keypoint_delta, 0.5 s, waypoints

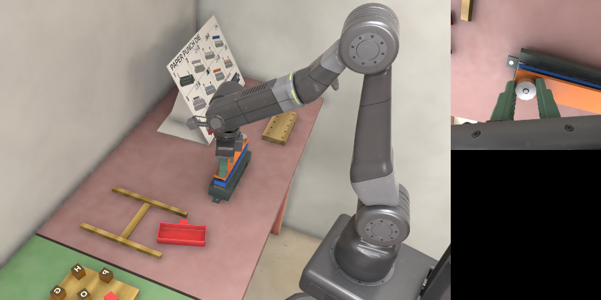R 50 809 869, 0 100 0, 1 0 100, 25. Base. Camera 908, 5 65 76, 100 -7 0

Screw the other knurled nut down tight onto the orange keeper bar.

R500501500502500489497500510 B500500500
